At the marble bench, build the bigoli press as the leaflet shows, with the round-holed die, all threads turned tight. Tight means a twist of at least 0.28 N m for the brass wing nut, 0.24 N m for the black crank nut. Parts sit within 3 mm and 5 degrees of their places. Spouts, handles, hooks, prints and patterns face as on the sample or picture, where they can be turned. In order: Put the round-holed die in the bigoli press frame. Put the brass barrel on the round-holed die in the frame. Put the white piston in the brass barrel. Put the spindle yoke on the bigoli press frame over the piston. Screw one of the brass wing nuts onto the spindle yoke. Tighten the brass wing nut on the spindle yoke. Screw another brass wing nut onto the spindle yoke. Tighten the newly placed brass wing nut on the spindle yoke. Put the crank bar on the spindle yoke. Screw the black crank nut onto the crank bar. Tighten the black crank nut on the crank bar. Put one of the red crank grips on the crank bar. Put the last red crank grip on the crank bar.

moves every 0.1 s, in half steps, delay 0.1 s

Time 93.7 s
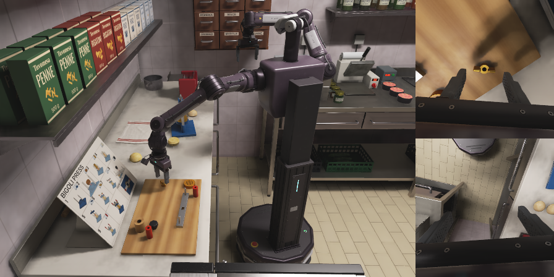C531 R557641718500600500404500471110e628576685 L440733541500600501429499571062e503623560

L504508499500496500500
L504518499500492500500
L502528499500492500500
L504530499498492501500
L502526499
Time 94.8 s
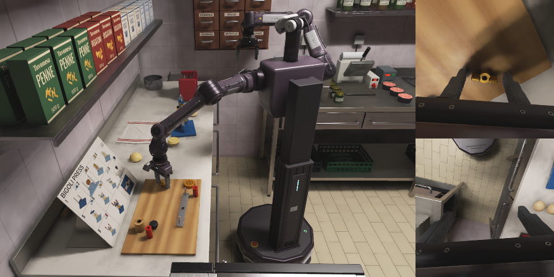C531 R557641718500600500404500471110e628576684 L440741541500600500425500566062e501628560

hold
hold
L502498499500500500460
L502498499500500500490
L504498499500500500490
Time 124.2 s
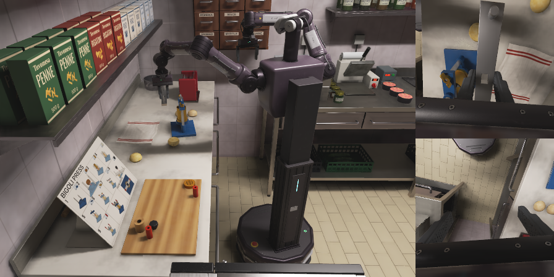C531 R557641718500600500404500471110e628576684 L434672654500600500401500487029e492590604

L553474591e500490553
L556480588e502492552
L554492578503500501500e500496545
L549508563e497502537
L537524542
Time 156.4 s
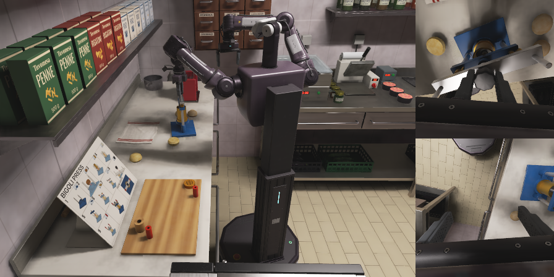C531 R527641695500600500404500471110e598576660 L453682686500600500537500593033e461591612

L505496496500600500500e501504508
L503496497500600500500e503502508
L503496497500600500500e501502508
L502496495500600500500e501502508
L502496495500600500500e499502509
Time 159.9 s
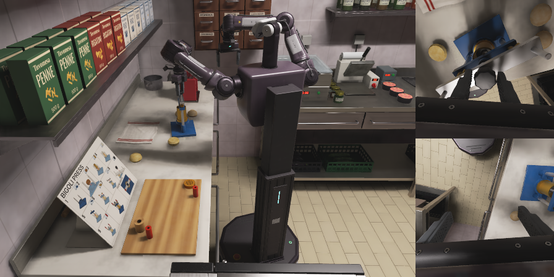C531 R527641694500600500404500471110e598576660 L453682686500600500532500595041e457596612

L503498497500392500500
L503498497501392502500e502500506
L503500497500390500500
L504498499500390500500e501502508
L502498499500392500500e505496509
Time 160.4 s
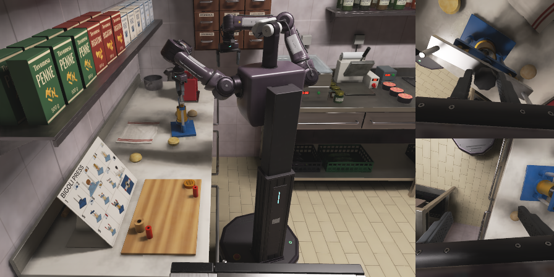C531 R527641694500600500404500471110e598576660 L453682686500600500435500576041e457597612

L504496499500404500460
L504498499500456500500
L503498497500518500500
L503498497500562500500
L504498499500586500500
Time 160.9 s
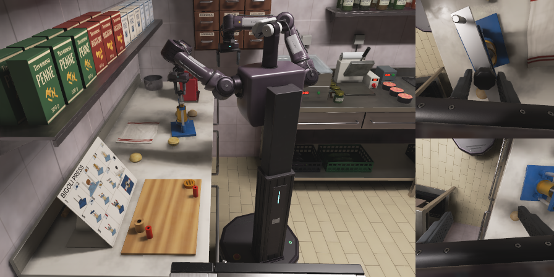C531 R527641694500600500404500471110e598576660 L453682686500600500405500531041e457596612

L504498499501594502500
L504498499501596502500
L504498499500596500500
L503498497500594500500e505498507
L503498497500594500500
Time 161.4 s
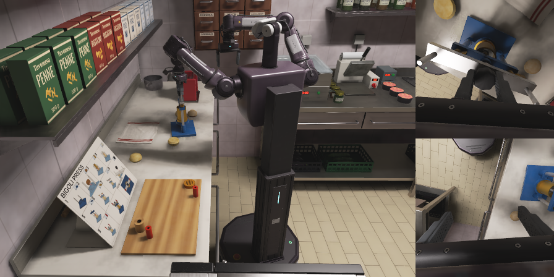C531 R527641694500600500404500471110e598576660 L453682686500600500463500593033e461591613

L503498497500596500500e498506505
L503498497500596500500
L503498497500596500500e500502506
L503498497500596500500e498504507
L503498497500594500500e496506508
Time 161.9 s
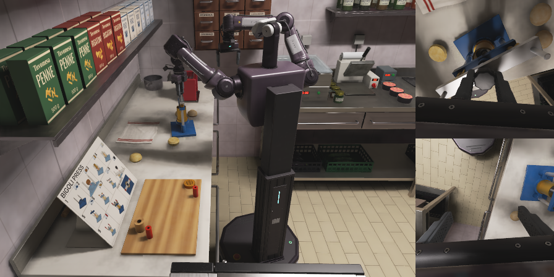C531 R527641695500600500404500471110e598576660 L453682686500600500550500587033e461592613

L503498497500594500500e500502506
L503498497500594500500
L503498497500584500500e500502506
L503498497500572500500
L503498497500566500500e503500508
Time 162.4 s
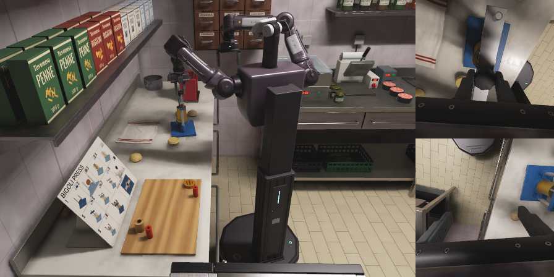C531 R527641695500600500404500471110e598576660 L453682686500600500598500518033e461592613

L502498495500564500500e496508506
L502498495500566500500
L502498495500566500500
L502498495500564500500e501502508
L502498495500566500500e495508508
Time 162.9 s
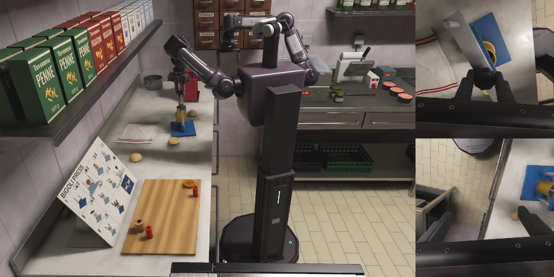C531 R527641695500600500404500471110e598576660 L453682686500600500590500456033e461591612

L500498496500566500500
L500498496498564501500e504500511
L504498499500492500500e501502508
hold
hold
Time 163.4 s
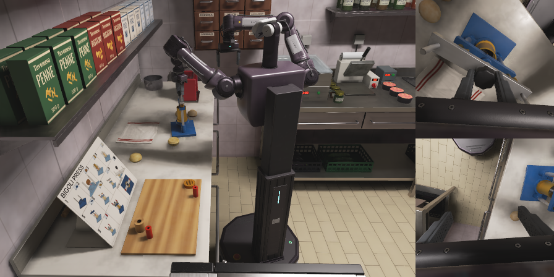C531 R527641694500600500404500471110e598576660 L453682686500600500566500425033e460592612

hold
hold
L504498499500516500500
L504498499500530500500e500504504
L504498499500524500500
L506498498500512500500
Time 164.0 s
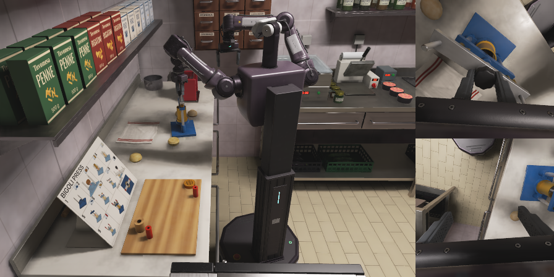C531 R527641694500600500404500471110e598576660 L453682686500600500563500422033e460592612

hold
hold
L504498499500502500510
L504498499500498500508
hold
hold
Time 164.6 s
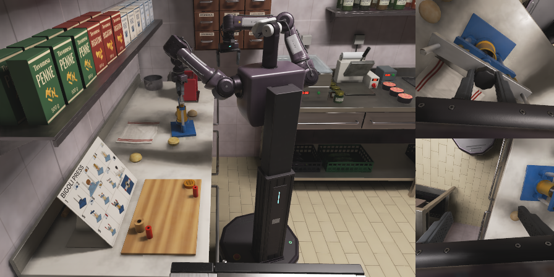C531 R527641694500600500404500471110e598576660 L453682686500600500561500421034e460592612

L504498499
hold
hold
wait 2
L504480499
L503460497500500500503
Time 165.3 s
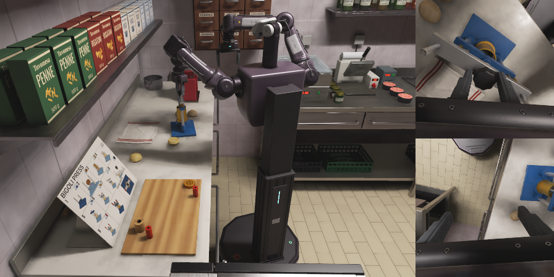C531 R527641694500600500404500471110e598576660 L453681686500600500561500421041e460592612

L497446492
L487442488502498499500
L472452476502494499500
L458470467500492500500
L442490453500486500500e484510474
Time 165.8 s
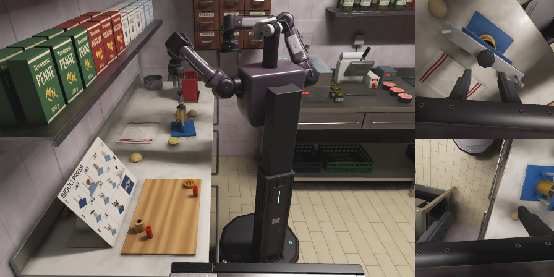C531 R527641694500600500404500471110e598576660 L448668683500600501563500423044e463587608

L432508442502478499500e481514465
L428522433501468497500e482514456
L433530427503458497500e483516455
L436536425504450499500e483522447
L439540422504444499500e483526447
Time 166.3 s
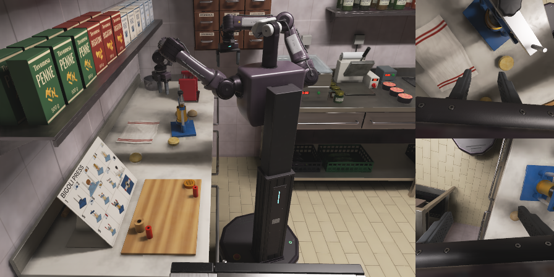C531 R526641694500600500404500471110e598576661 L429674666502600503583500444044e459591596

L446542422506440498500e485530442
L449544421506436500500
L453544419506436500500
L456544416506436500500
L462542414504438500500
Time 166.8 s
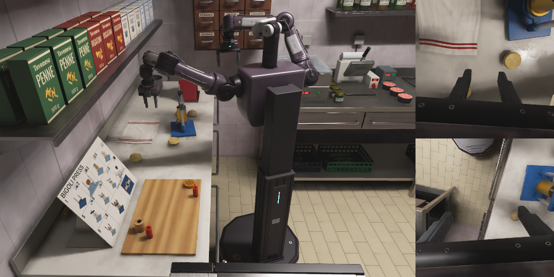C531 R527641694500600500404500471110e598576661 L414686644500599511600500500044e454601577

L468542412505438502500
L471542409505436502500
L474540405505436502500
L476538400504436505500
L480536401504436505500
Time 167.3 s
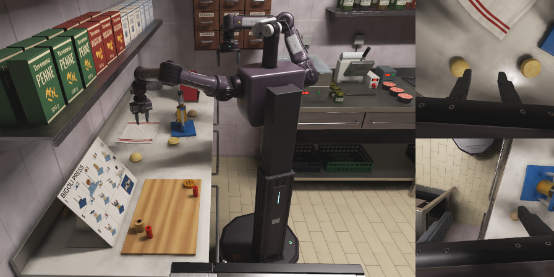C531 R527641694500600500404500471110e598576661 L404698620491599514582499558044e459606559

L486532399504436505500
L490530397504436505500
L493528394502436506500
L497524394502436506500
L504520394502436506500
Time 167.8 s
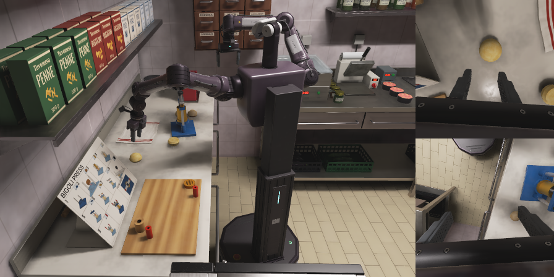C531 R527641694500600500404500471110e598576661 L400707592480598508533499594044e469606547

L507518391500436506500
L510514390498436507500
L516512392498436507500e528510473
L517510391498436507500
L521506390498438505500
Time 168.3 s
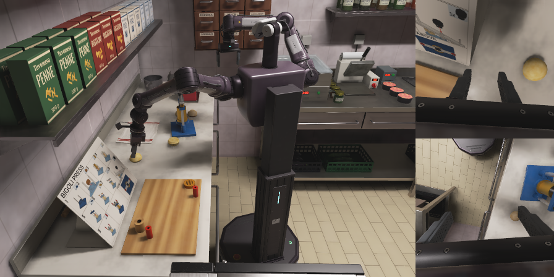C531 R527641694500600500404500471110e598576661 L402712562473596493472499596044e478607539

L526504390496438506500
L528502392496436506500
L530498391495436504500e514512486
L535496391494436502500
L537496393494436502500
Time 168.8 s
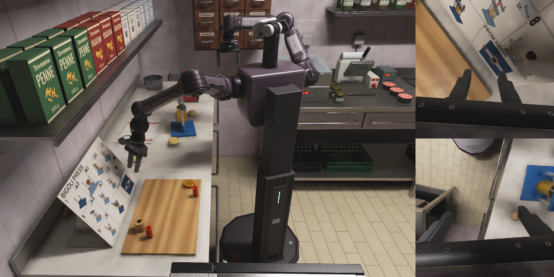C531 R527641694500600500404500471110e598576661 L409713532479594475422499563044e485608534

L540496394492436503500
L541494397492436503500
L543494397494438502500e493520494
L546494398494440500500e484514502
L547496397493444498500e474506512
